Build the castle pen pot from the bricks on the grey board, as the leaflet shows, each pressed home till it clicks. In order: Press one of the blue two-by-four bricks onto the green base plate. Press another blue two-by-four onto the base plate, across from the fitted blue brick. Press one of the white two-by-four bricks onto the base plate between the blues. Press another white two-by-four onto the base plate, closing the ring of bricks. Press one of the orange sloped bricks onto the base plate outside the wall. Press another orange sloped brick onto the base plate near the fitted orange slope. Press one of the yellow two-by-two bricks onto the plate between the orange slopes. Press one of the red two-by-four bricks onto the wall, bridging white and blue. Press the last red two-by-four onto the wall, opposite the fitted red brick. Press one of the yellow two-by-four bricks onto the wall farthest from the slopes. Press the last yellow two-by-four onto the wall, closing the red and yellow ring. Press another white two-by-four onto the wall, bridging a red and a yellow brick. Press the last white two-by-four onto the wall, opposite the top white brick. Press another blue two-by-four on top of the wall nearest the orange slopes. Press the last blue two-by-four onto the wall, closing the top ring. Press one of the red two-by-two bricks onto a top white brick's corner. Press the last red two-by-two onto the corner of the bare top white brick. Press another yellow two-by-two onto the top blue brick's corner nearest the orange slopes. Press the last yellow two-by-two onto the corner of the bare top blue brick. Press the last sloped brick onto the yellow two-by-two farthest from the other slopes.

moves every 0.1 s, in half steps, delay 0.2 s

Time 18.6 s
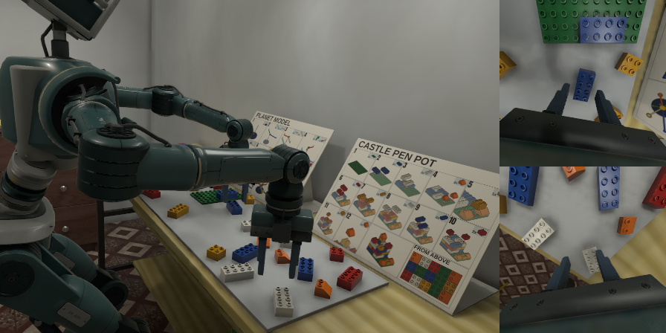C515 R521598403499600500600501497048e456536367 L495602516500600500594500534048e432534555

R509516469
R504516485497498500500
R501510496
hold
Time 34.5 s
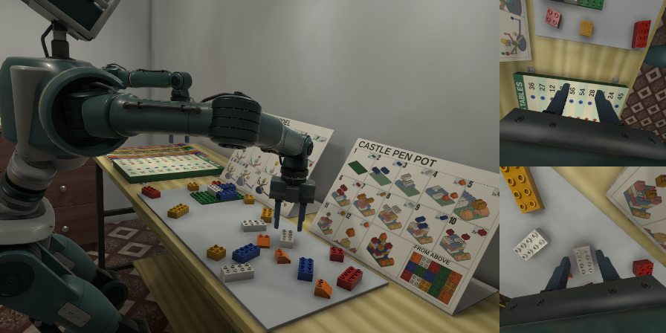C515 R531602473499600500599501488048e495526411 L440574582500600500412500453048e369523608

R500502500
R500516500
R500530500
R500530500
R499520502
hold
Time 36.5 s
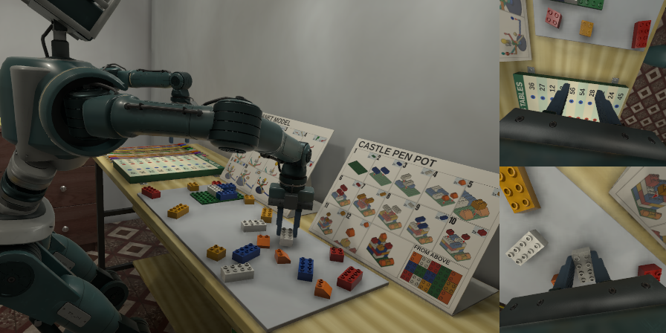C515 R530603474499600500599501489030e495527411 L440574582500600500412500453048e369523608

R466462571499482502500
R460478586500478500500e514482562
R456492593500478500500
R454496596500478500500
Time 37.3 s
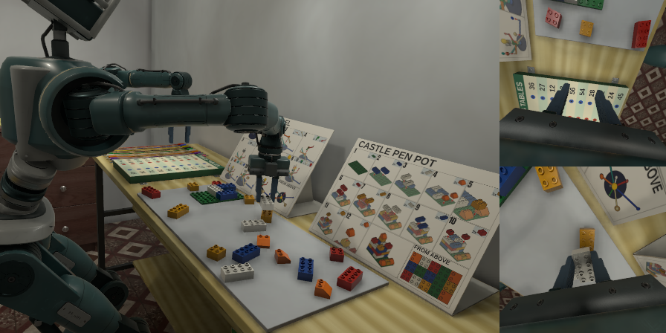C515 R514595508499600499598501518030e499523437 L440574582500600500412500453048e369523608

R455500597500476500500
R455500595500478500500e481504590
R455500595501478498500e475502592
R456500593503476500500
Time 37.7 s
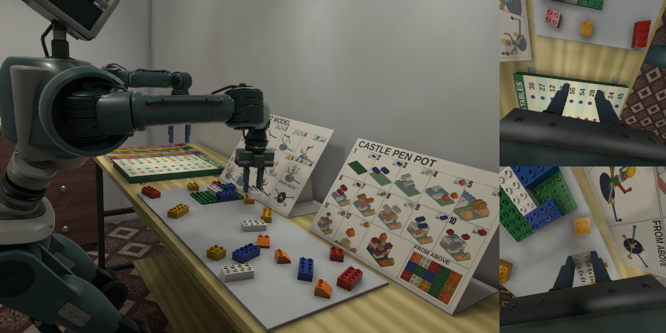C515 R504596531499600499593501537030e497524456 L440574582500600500412500453048e369523608

R462502582502480501500
R468504569500484500500
R474508551501488498500
R483510537501490498500
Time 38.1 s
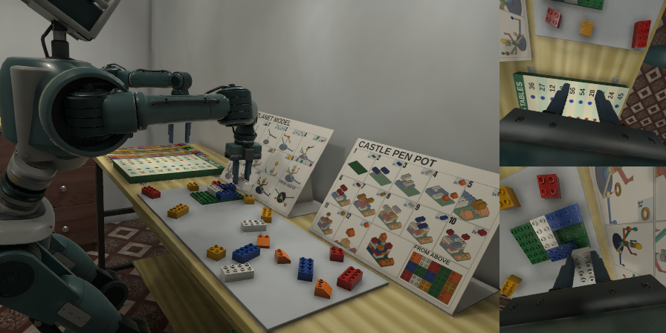C515 R496596548499600499587501550030e490526474 L440574582500600500412500453048e369523608

R490512522
R496512512500498500500
R500508503
R500504500
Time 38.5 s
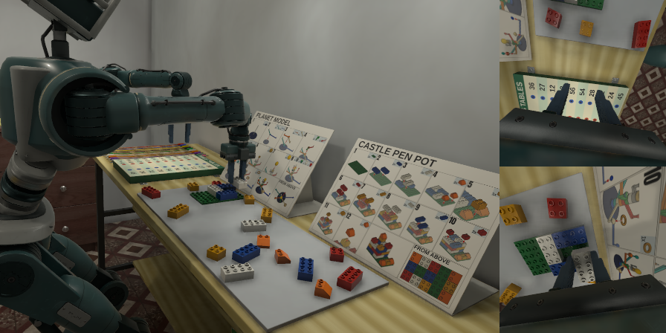C515 R494599552499600499585501553030e487528479 L440574582500600500412500453048e369523608

hold
hold
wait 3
R500514500
R500526500500498500500
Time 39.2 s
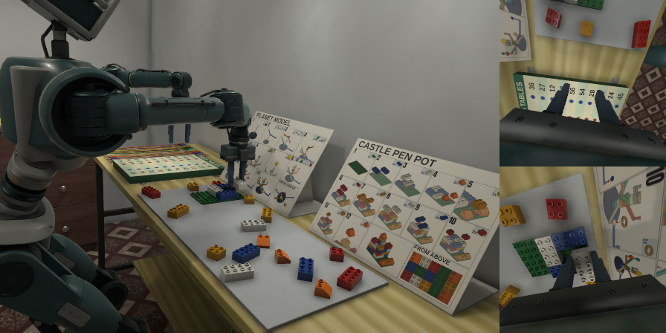C515 R494599552499600499585501553030e487529479 L440574582500600500412500453048e369523608

R496528499
R494522501
R496516502
R499514502
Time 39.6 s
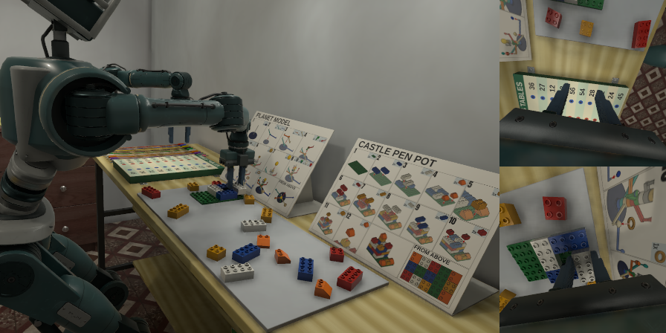C515 R493605552499600499584501554030e487531480 L440574582500600500412500453048e369523608

R500518500502500501500
R500526500503500503500
R500538500505500504500
R500546500505500504500
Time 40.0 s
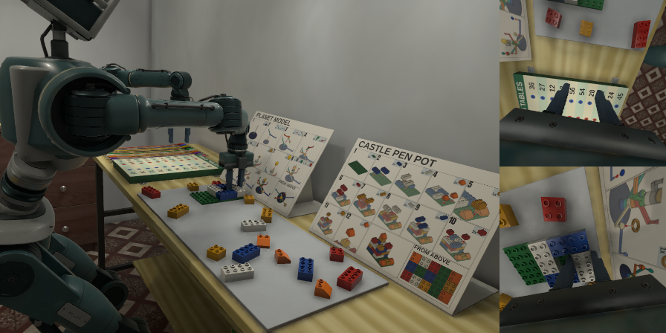C515 R493606552499600500584500554030e486532480 L440574582500600500412500453048e369523608

R500542500
R500540500500500500500
R500522500
R501504498498500499500
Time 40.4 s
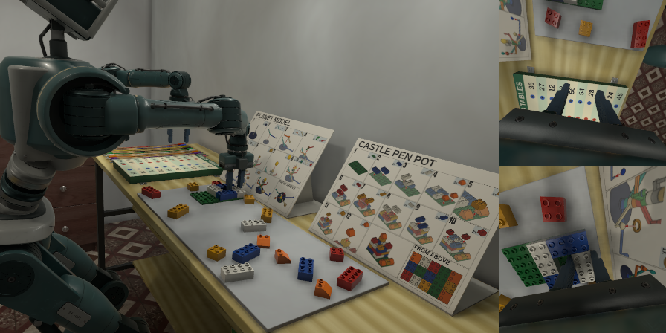C515 R493606552499600500584501554030e486533480 L440574582500600500412500453048e369523608

R501500498 L503500503
hold
hold
hold
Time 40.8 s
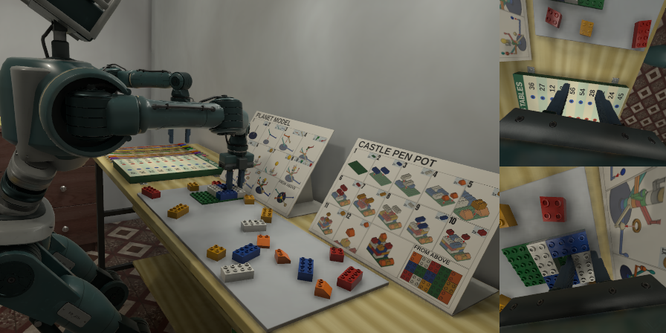C515 R493606552499600500584501554030e487533480 L440574582500600500412500453048e369523608

R500500500500500500518
hold
hold
hold
R500498500
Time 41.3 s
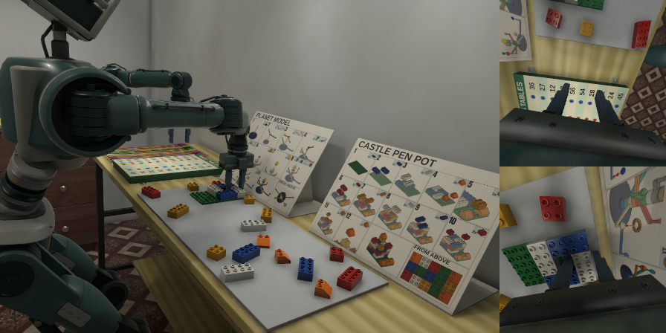C515 R493606552499600500584501554048e487533480 L440574582500600500412500453048e369523608

R500482500
R502466494500498500500
R508456473500492500500
R517458447499484502500
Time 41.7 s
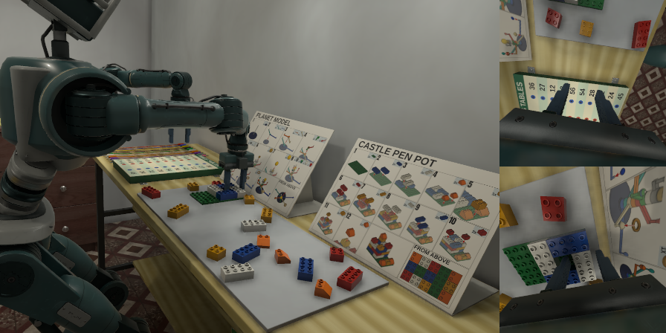C515 R493603552499600500584501554048e487531479 L440574582500600500412500453048e369523608

R524472422499476502500
R530486406500470500500
R531496397500470500500e535482402
R531498397500470500500
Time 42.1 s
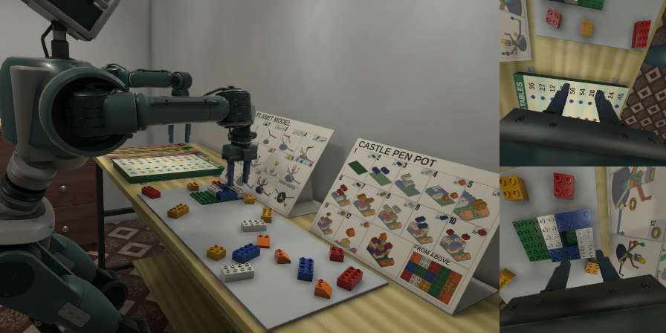C515 R497596539499600500576501565048e495525463 L440574582500600500412500453048e369523608

R532500400499468502500
R532500400499468502500
R530502399498468499500
R531502397498468499500
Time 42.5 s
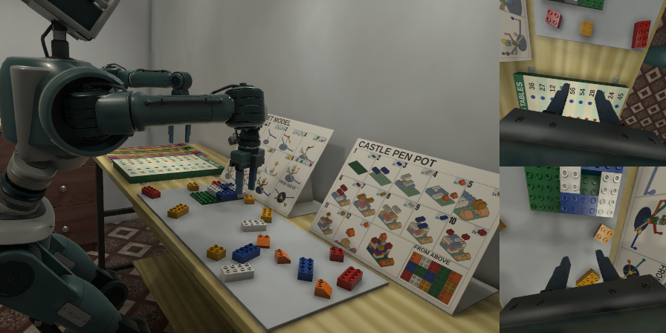C515 R504596517499600500558501581048e499523442 L440574582500600500412500453048e369523608

R533500398499468502500
R533500398499470502500e487498410
R532500400500470500500e482498414
R530500399500468500500
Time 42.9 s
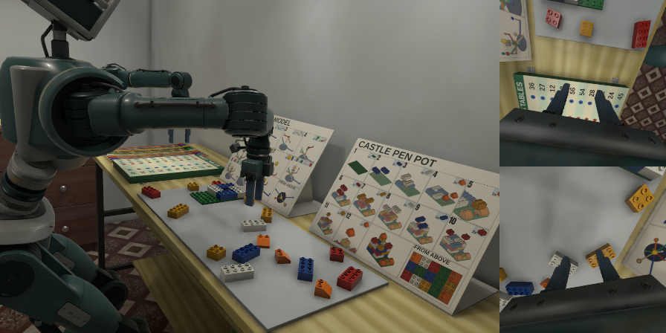C515 R511596495499600500538501593048e498524421 L440574582500600500412500453048e369523608

R531502397500468500500
R531502397498468499500
R533500398498468499500
R530500401499468502500
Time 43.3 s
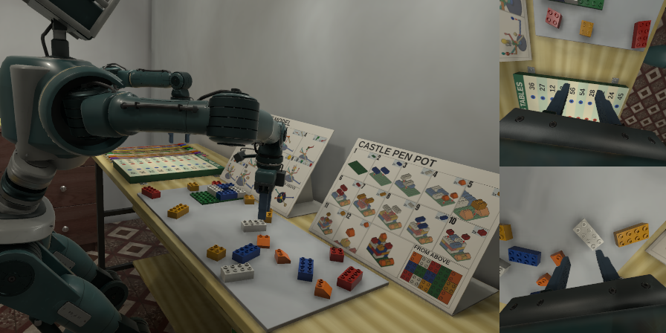C515 R518596471499600500512500599048e492525402 L440574582500600500412500453048e369523608

R527504412499472502500
R524510422498474499500
R519516438498480499500
R515520456500486500500
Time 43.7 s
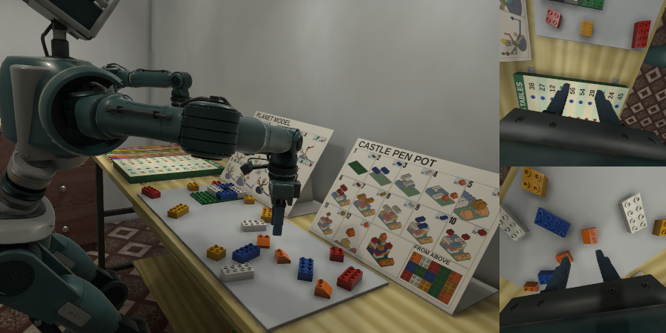C515 R523597453499600500493500600048e484528389 L440574582500600500412500453048e369523608

R508522478
R502520491500498500500
hold
hold
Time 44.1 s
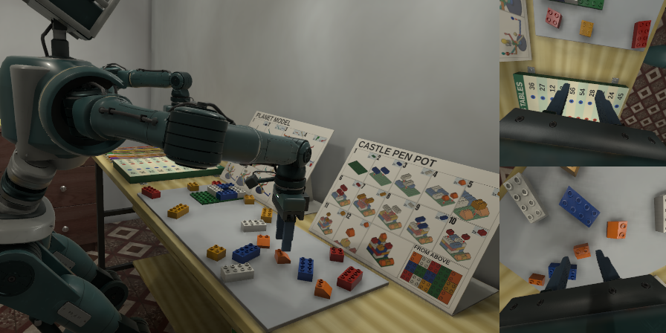C515 R526601445499600500484500599048e482529387 L440574582500600500412500453048e369523608

hold
R502518501
R502534501498498499500
R501532498
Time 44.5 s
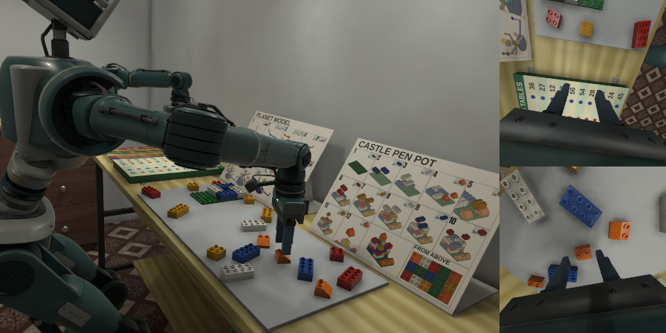C515 R526603445499600500484500599048e482529387 L440574582500600500412500453048e369523608

R501518498
R500510500
hold
hold
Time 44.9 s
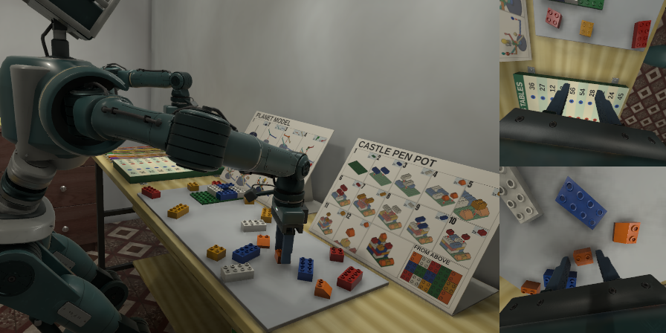C515 R526608445499600499483501599048e483530388 L440574582500600500412500453048e369523608

hold
R500498500500500500460
R500498500500500500460
R500500500500500500460
R500500500500500500463
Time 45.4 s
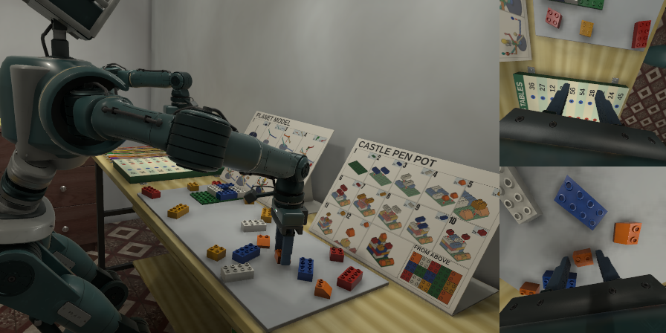C515 R526608445499600499483501599036e483530388 L440574582500600500412500453048e369523608

hold
hold
R499490502500502500500
R496474505500504500500
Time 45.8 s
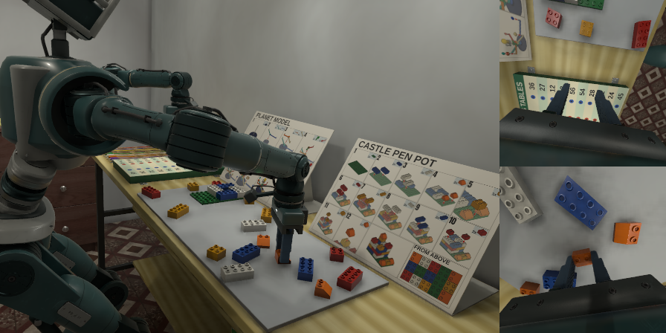C515 R526608445499600499483501599030e483530388 L440574582500600500412500453048e369523608

R487460520502516501500e502486501 Le501500498
R472454541502534501500
R460460563499552502500
R448476581499564502500
